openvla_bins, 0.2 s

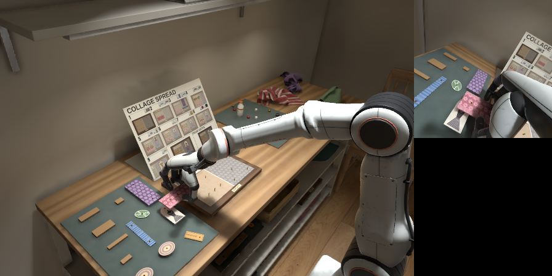R -100 195 1037, -13 89 45, -76 -38 53, 29, tips 23 32 155, 24 100 156, 9 64 89, -14 61 79, -31 59 72. Base. Camera 790, 3 -84 -54

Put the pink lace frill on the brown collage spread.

160 120 142 128 128 128 25 128 128 128 128 128 128 128 128 128 128 128 128 128 128 128 128 128 128
